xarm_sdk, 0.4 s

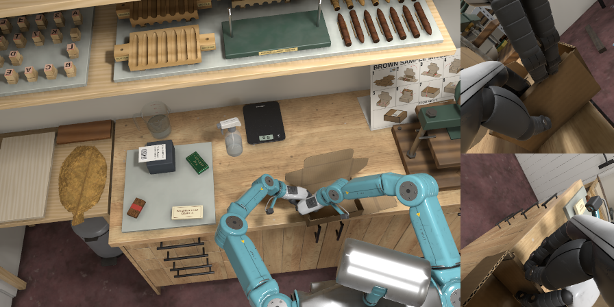R 475 68 87, 30 -4 -95, -12 99 -8, 0, tips 14 43 124, 21 51 125, 4 49 125. L 525 74 39, 0 -24 -97, 0 97 -24, 5, tips 14 -39 124, 21 -60 125, 4 -58 125. Base. Camera -240 290 1676, 54 2 -84, -8 -99 -8
right.set_servo_cartesian([475.0, 68.0, 87.5, -175.1, 17.0, -171.5])
right.set_gripper_position(0)
right.move_thumb(13.6, 43.1, 123.7)
right.move_index(20.9, 50.6, 124.7)
right.move_middle(4.2, 49.1, 124.6)
left.set_servo_cartesian([525.2, 73.7, 39.3, -166.2, 0.1, -180.0])
left.set_gripper_position(47)
left.move_thumb(14.4, -38.9, 123.9)
left.move_index(20.9, -60.2, 124.9)
left.move_middle(4.0, -58.3, 125.3)
base.move(0.0, 0.0, 0.0)

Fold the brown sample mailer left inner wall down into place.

right.set_servo_cartesian([474.5, 65.5, 93.0, -174.7, 16.3, -171.2])
right.move_thumb(17.1, 59.6, 117.5)
right.move_index(19.9, 41.6, 120.7)
right.move_middle(5.0, 43.9, 122.4)
left.set_servo_cartesian([525.4, 73.5, 40.1, -166.1, 0.0, -180.1])
left.set_gripper_position(0)
left.move_thumb(15.5, -49.0, 120.6)
left.move_index(21.7, -55.6, 122.8)
left.move_middle(4.3, -53.3, 123.3)
